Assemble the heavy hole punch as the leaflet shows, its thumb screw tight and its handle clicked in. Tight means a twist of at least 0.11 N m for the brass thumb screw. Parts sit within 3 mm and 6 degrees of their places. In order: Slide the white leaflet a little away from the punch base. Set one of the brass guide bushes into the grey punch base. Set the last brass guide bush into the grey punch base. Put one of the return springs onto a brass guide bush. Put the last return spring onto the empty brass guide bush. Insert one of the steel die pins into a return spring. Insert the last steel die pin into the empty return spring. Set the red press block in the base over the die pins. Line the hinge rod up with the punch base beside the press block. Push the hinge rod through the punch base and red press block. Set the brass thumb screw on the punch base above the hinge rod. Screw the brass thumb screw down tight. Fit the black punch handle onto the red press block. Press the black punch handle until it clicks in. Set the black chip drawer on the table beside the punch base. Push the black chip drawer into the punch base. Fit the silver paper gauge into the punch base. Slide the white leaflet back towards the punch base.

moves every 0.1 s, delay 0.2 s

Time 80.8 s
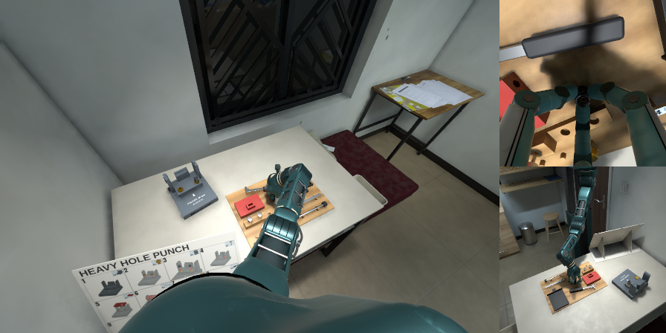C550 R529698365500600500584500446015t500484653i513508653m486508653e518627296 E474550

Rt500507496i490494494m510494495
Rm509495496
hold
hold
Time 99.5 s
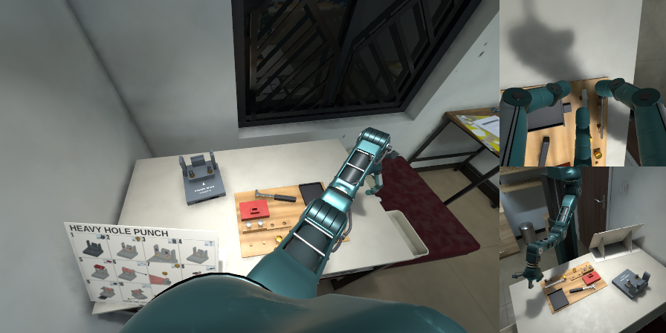C550 R599651348518595476459485410033t500475652i522513652m479512652e540610297 E474550

R471506494501493503500
R458510490502490504500
R452510489502489504500
R448511488502488504500
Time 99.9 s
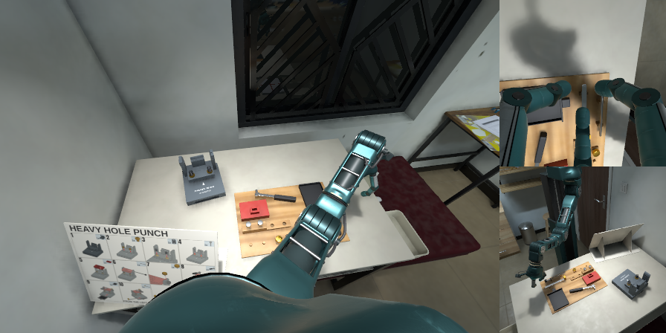C550 R591652347518596478466485407033t500475652i522513652m479512652e535619293 E474550

R447511488502488505500
R448511488502488506500
R448511488502488506500
R448511488502488505500
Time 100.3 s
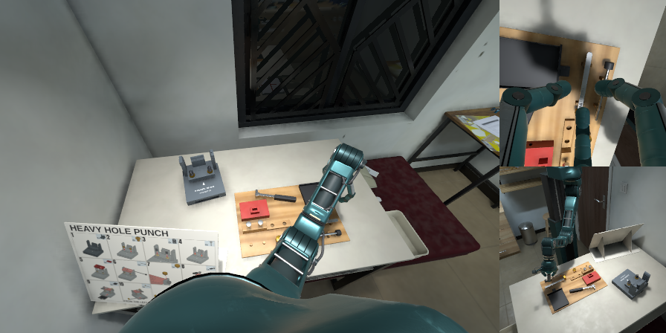C550 R570657342515598485483488402034t500475652i522513652m479512652e524632285 E474550

R447512488502488505500
R447512489502488505500
R448511489502488506500
R449511489503488506500
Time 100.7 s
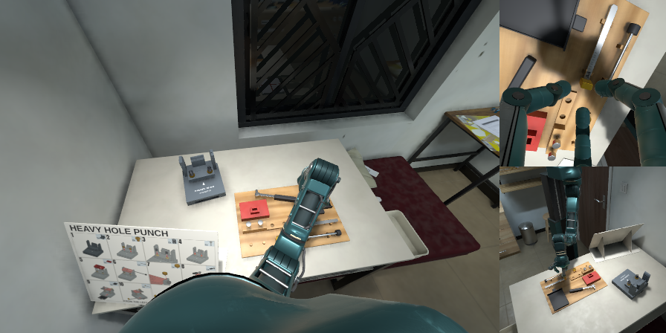C550 R548661337511599491502491400034t500475652i522513652m479512652e513641276 E474550

R449511489503488505500
R449511488502488505500
R451510489502488505500
R460509491502491504500
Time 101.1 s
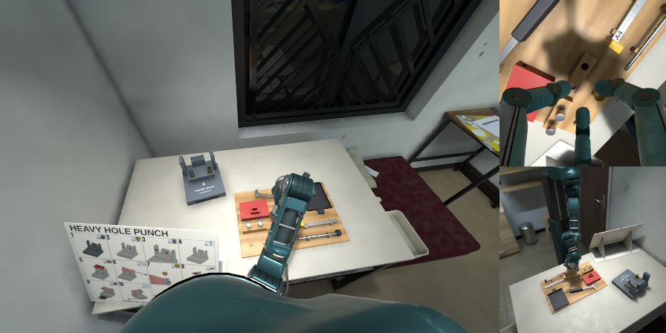C550 R525666333506600497520496402034t500475652i522513652m479512652e504647267 E474550

R471506493501493503500
R484503496
R495501499500499502500
hold
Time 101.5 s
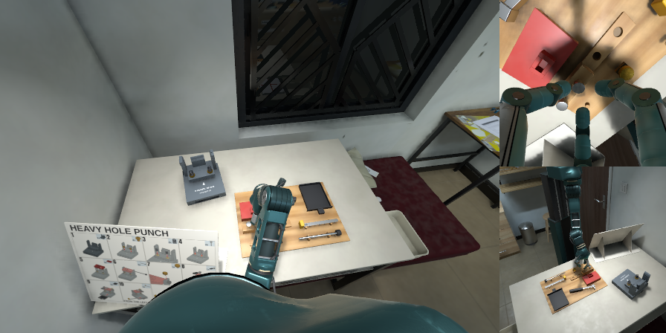C550 R510669329501600500533499405034t500475652i522513652m479512652e499649261 E474550

hold
R500510500
R500520500
R500524500
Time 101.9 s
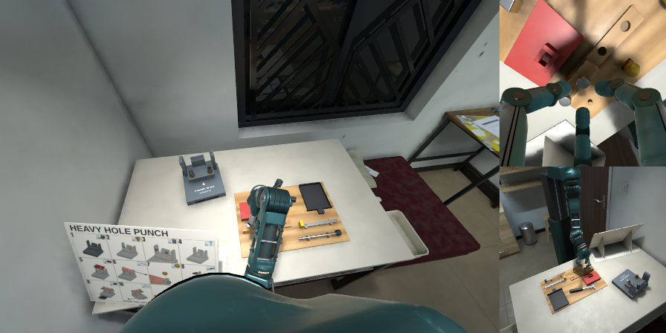C550 R509670329500600500532500405034t500475652i522513652m479512652e499649260 E474550

R500522500
R500514500
R500505500501499500500
hold
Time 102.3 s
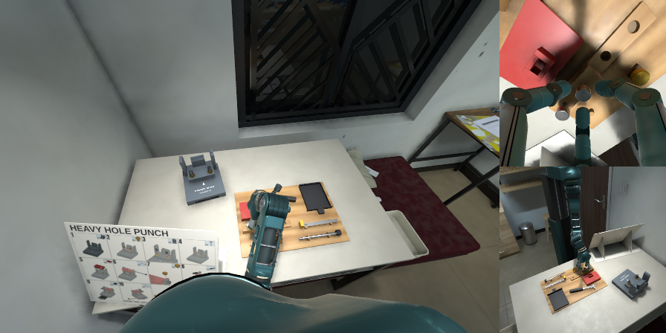C550 R509679329500600499532499405034t500475652i522513652m479512652e498650256 E474550

hold
Rt500503500i498499500m502499500
Rt500505500i496498500m504498500
Rt500505500
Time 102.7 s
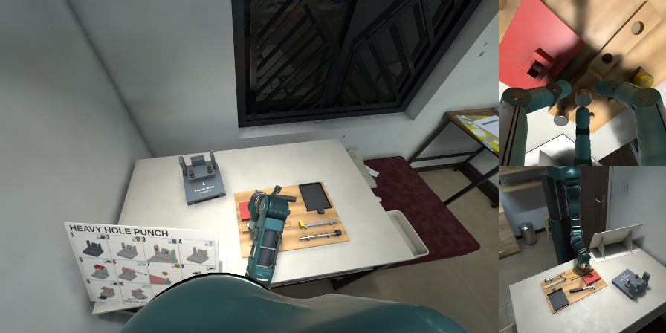C550 R509679329500600500533500406033t500476652i522513652m479512652e498650256 E474550

Rt500505500i496497500m504498500
Rt500505500i496497500m504498500
Rt500505500i496497500m504498500
Rt500505500i495497500m504498500
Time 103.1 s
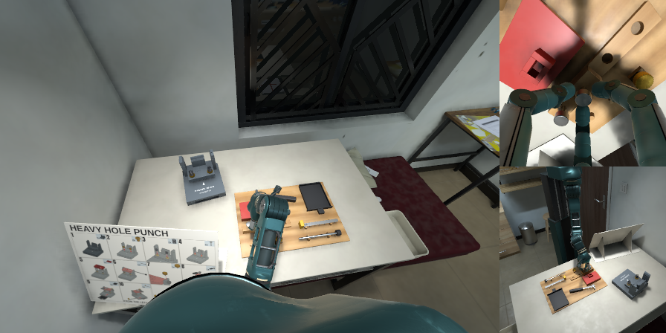C550 R509679329500600500533500406021t500482652i517510653m483510652e498650256 E474550

Rt500505500i495497500m504498500
Rt500503499i496497498m504498498
Rt500508495i489493493m512493493
Rt500514492i482490488m518490488
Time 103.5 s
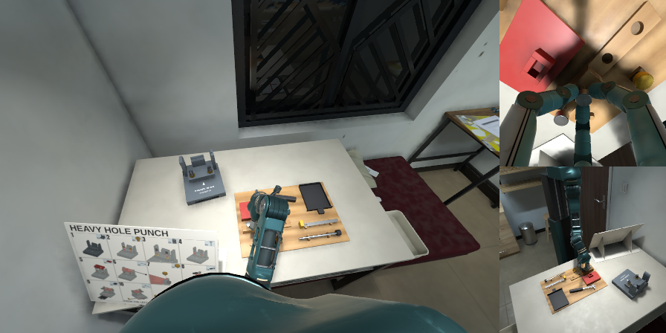C550 R509679329500600500533500406016t500485653i515508654m485509653e498650256 E474550

Rt500515492i481489488m519489488
Ri482490489m518490489
hold
hold
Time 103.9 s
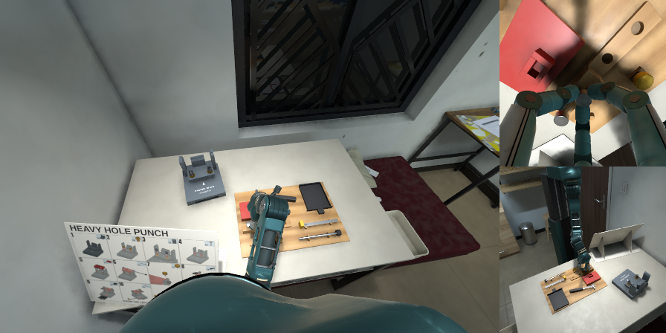C550 R509679329500600500533500406014t500486652i514508652m486508652e498650256 E474550

R500488500t500513493
R500476501
R501470505497500500500
R501470512494499501500
R503472528492497502500
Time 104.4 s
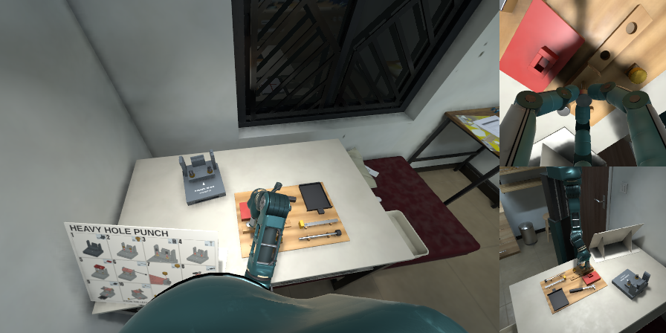C550 R510671330500600499533499406014t500486652i514508652m486508652e499649261 E474550

R504474544492496502500
R502475552493495502500
R499476552495495501500
R494477551497495500500
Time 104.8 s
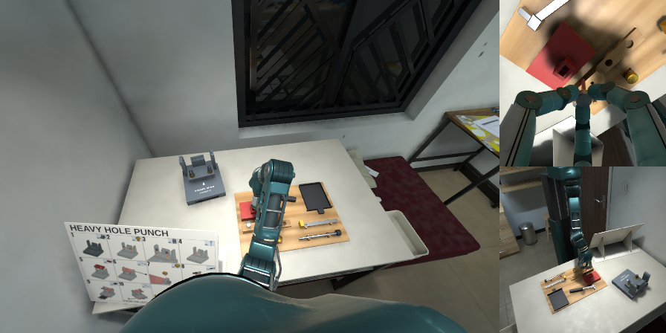C550 R511660346497599488538490408014t500486652i514508652m486508652e505639284 E474550

R489478550499495500500
R482480549501495500500
R475483547503495500500
R466488542504494500500
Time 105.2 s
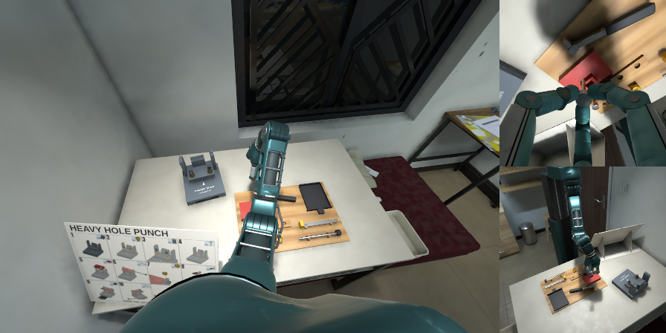C550 R506651367498599484545486412014t500486652i514508652m486508652e505623304 E474550

R459493537504494500500
R453498531505494500500
R450501527506494500500
R448507520506495500500
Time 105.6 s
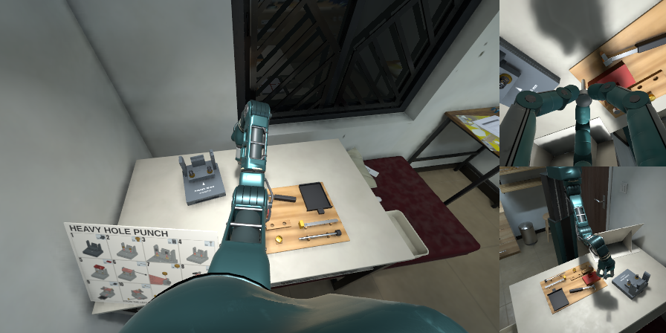C550 R490647383499599488553490416014t500486652i514508652m486508652e497611313 E474550

R447512514506495500500
R447516507506495500500
R448516503505495500500
R457515501504496500500
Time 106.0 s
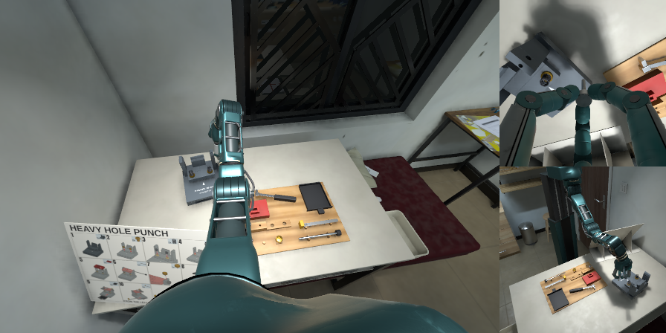C550 R468651390500600495559496420014t500486652i514508652m486508652e485609315 E474550

R469511501504497500500
R483506501
hold
R500500500
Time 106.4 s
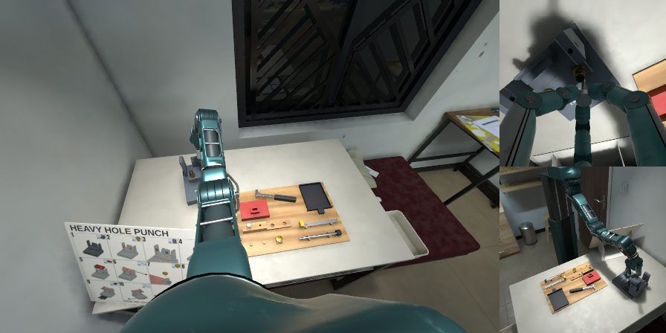C550 R454656391501600500563499422014t500486652i514508652m486508652e479609313 E474550

hold
hold
hold
R500505500
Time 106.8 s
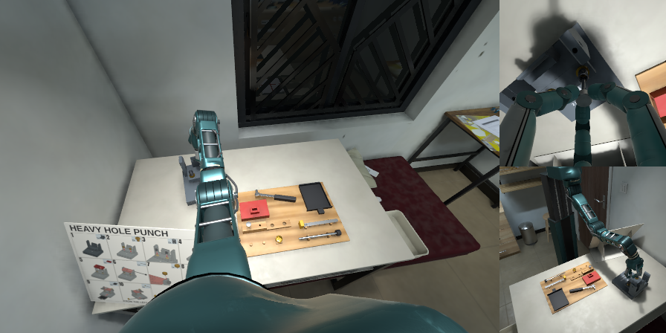C550 R454656391501600500563500422014t500486652i514508652m486508652e478610313 E474550

R500511500
R500513501500500501500
R499511501
R500508501
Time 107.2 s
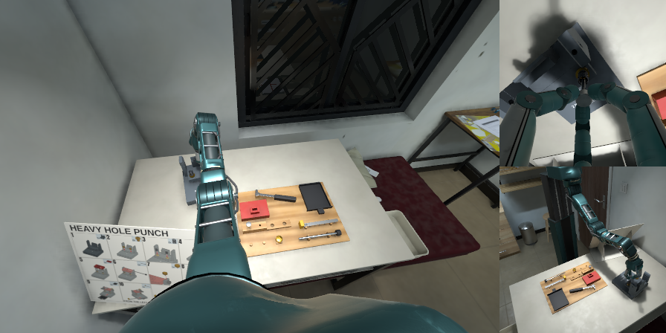C550 R454660391500600500563500422014t500486652i514508652m486508652e478610313 E474550

R500506500
R500504500
R500504500
hold
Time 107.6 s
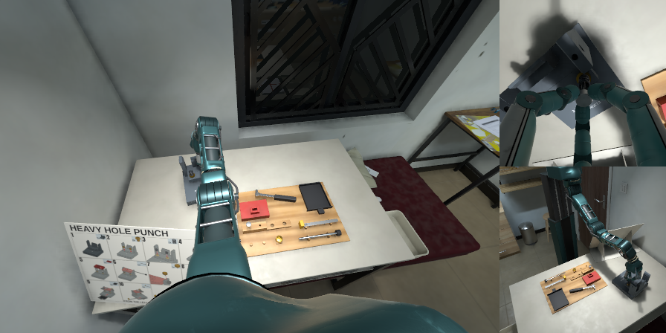C550 R454663391500600500563500422014t500486652i514508652m486508652e479610313 E474550

hold
hold
R500505499
R500510499
R500513500
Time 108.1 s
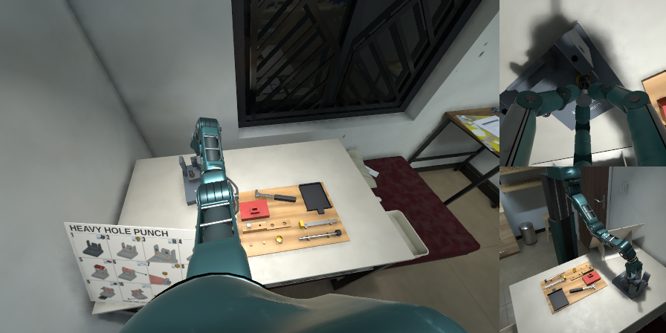C550 R454664391500600500563500422014t500486652i514508652m486508652e479611313 E474550

R500512500
R500507500
hold
hold
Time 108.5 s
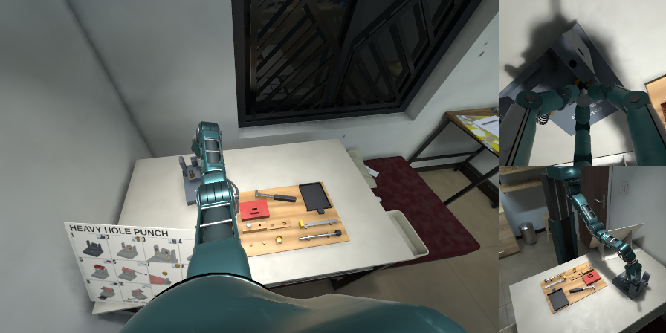C550 R454669391500600500563500422014t500486652i514508652m486508652e479611312 E474550

Rt500510495i486493492m514492492
Rt500503499i495497498m505497498
Rt500499500i501500500m499500500
R500499500t500499500
Rt500498500i501501500m499501500
R500497500t500498499i502501499m498501499
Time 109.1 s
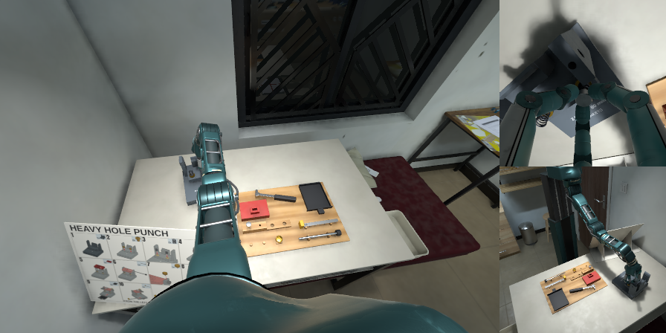C550 R454669391500600500563500422017t500485653i515509653m485509652e479611312 E474550

R500487500t500494499i505503499m495503499
R500475500t500492500i506504500m493504500
R501462500m495503501
R505454501t500496501
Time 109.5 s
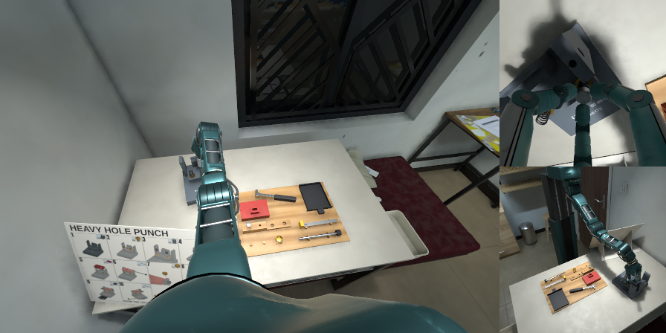C550 R454665391500600500563500422024t500481652i518510652m482510652e479611313 E474550

R518453504500501500500
R531458506499502500500
R541464502499503500500
R545467496499503501500
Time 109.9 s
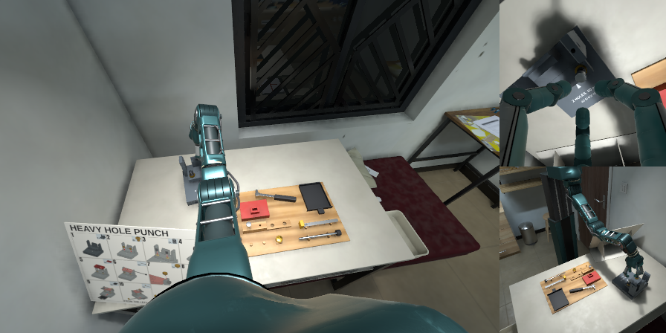C550 R459647392500600501562501421034t500475653i522513652m478513653e482606316 E474550

R546472487499504501500
R546477480499504501500
R544487471499503500500
R540496464499503500500
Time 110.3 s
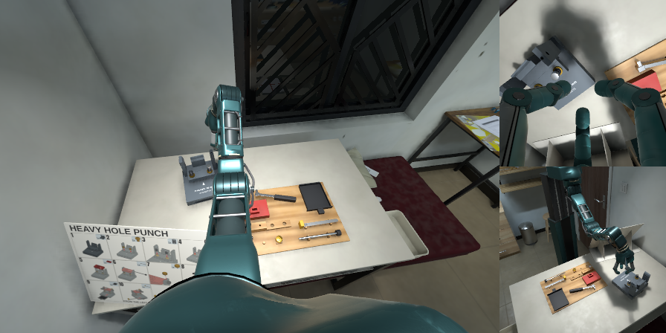C550 R478633389498600500558501418034t500475653i522513652m478513653e492608316 E474550

R534507458499503500500
R528516455499502500500
R521524454499502499500
R514530454499502499500
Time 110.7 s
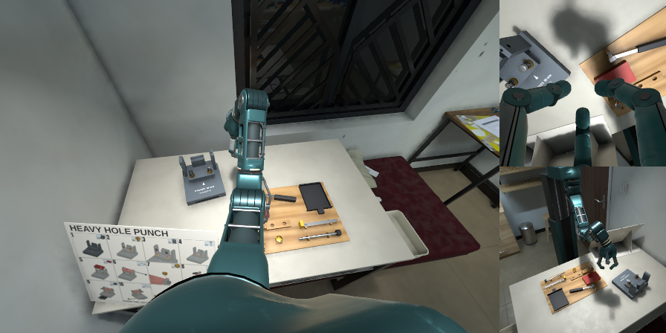C550 R494633373498600501554502416034t500475653i522513652m478513653e500620307 E474550

R509534455499502499500
R506536456499502500500
R503537456499502500500
R500537457
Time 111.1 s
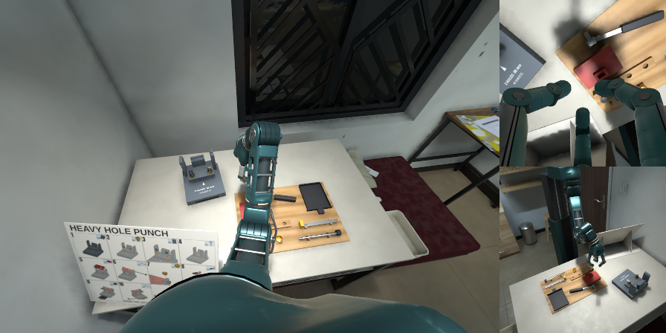C550 R500645354499600501552501414034t500475653i522513652m478513653e502636290 E474550

R497538459499501499500
R496537461499502499500
R495531468
R496523476
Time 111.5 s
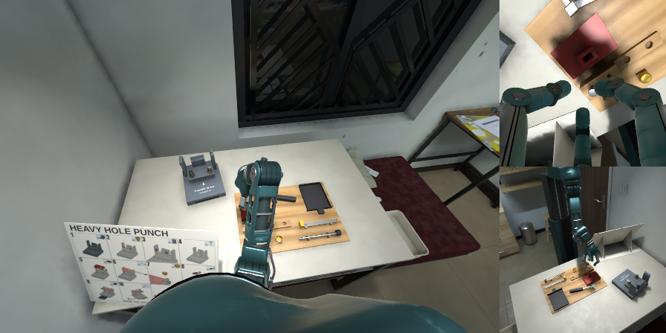C550 R499661336499600500550501413034t500475653i522513652m478513653e498647268 E474550

R498512487
hold
hold
R500500501
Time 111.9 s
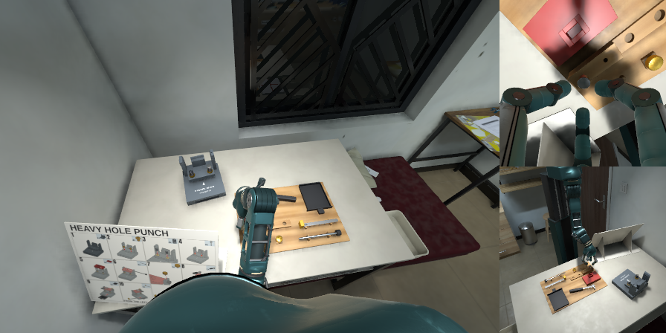C550 R498669328500600500549500413034t500475653i522513652m478513653e497649259 E474550

R500502500
R500510500
R500519500500501500500
R500524500
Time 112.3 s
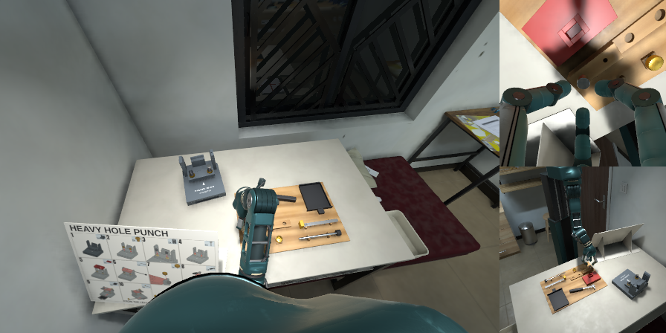C550 R498670328500600500549500413034t500475653i522513652m478513653e497650258 E474550

R500523500
R500514500
hold
hold
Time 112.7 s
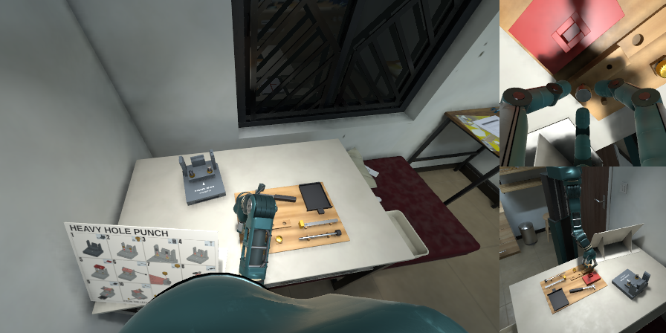C550 R498679328500600500548500412034t500475653i522513652m478513653e496650254 E474550

hold
Rt500506500i496498500m505497500
hold
Rt500506500i496498500
Rt500506500i496498500m505497500
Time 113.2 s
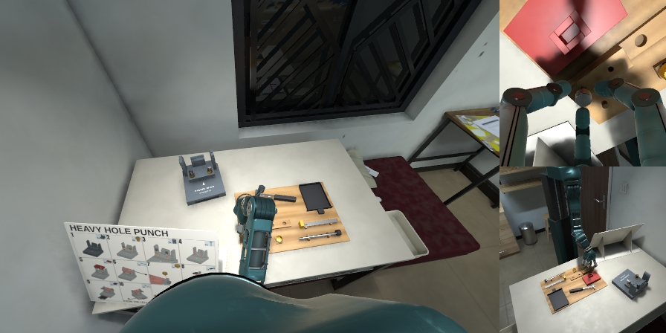C550 R498679328500600500548500412030t500478653i520512652m480512653e496650254 E474550

Rt500505500i496498500m505497500
Rt500506500i496498500m505497500
Rt500506500i496497500m505497500
Rt500504498i495497498m505497497
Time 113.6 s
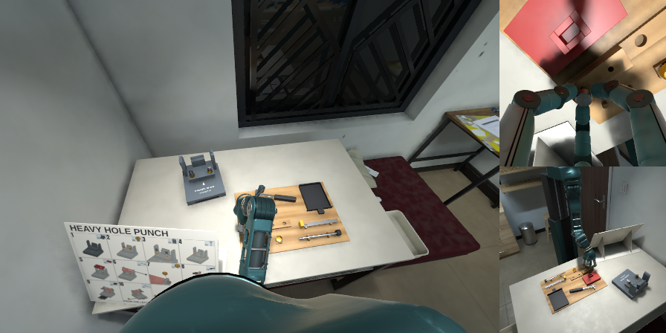C550 R498679328500600500548500412018t500485653i516509653m485509653e496650254 E474550

Rt500509494i488493493m513493492
Rt500514491i481489488m519489487
Rt500515492i481489488m519489488
hold
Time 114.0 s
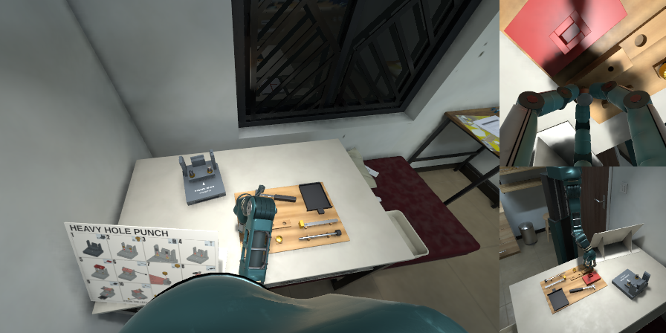C550 R498679328500600500548500412014t500486652i515509653m487508652e496650254 E474550

Rt500514493
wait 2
R500488500
R501476500
R504472502501498498500
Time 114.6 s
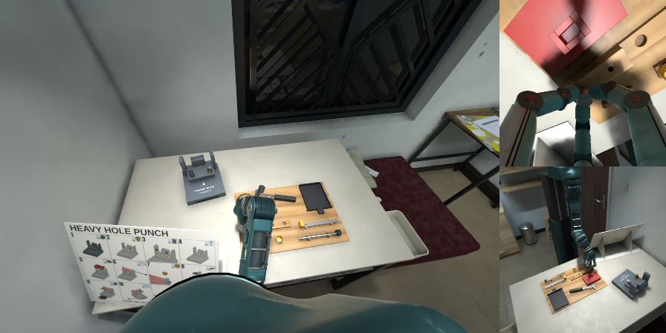C550 R498678328500600500548500412014t500487652i515508652m487508652e496650255 E474550

R508475505501496495500
R515481510501493491500
R521486514502490487500
R525489515503489485500
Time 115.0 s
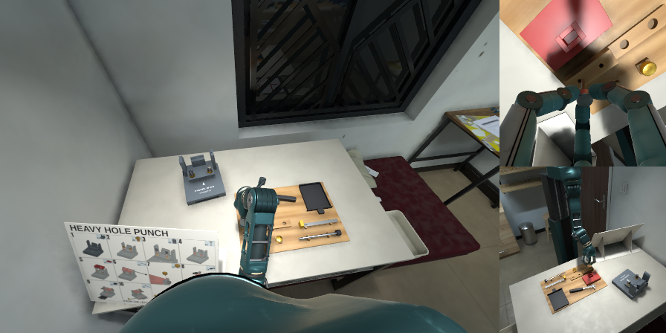C550 R502667330507600502553498415014t500487652i515508652m487508652e497649262 E474550

R525490515503488484500
R525489516503488485500
R524488516503488485500
R523487516503488485500
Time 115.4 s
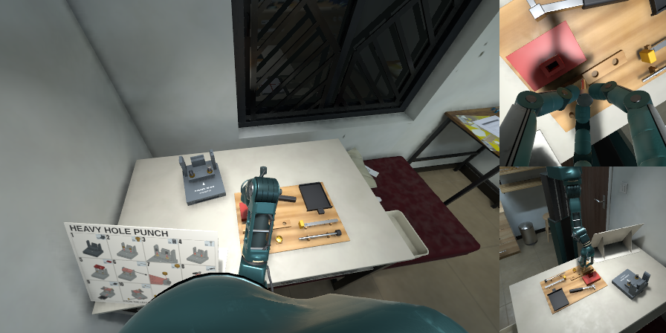C550 R513663337528596509566488425014t500487652i515508652m487508652e499647268 E474550

R520486517502487485500
R520485517502487486500
R519484518502487486500
R519485517501487486500
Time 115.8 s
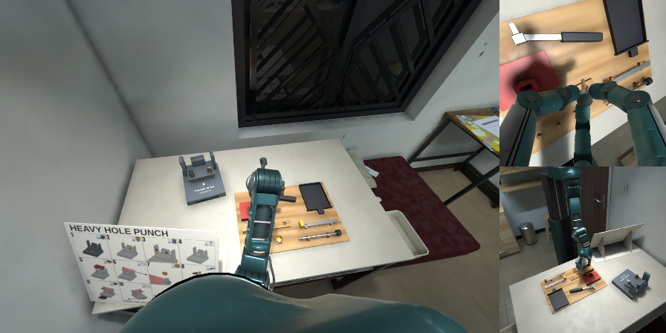C550 R523657344545587519574475438014t500487652i515508652m487508652e500645273 E474550

R518485517501487486500
R517484518501486486500
R515484518501486486500
R513484518500486486500
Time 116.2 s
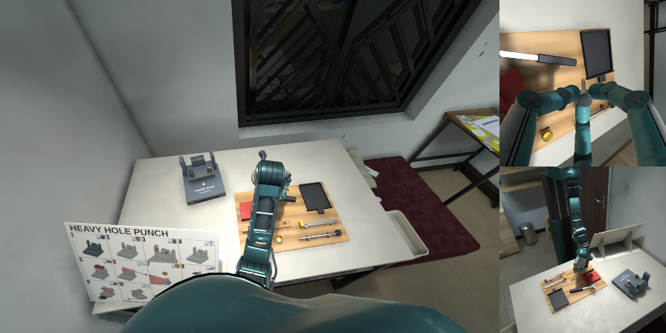C550 R531650352557576531579460453014t500487652i515508652m487508652e502643278 E474550

R511484519500486486500
R510484519500486487500
R510483519500486487500
R510484518499486487500
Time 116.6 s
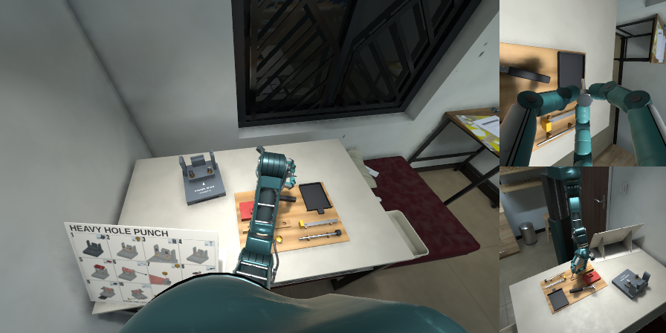C550 R537643360563564543577444469014t500487652i515508652m487508652e503640282 E474550

R509484518499486487500
R506485518499485487500
R503486519499485487500
R500487518499485488500
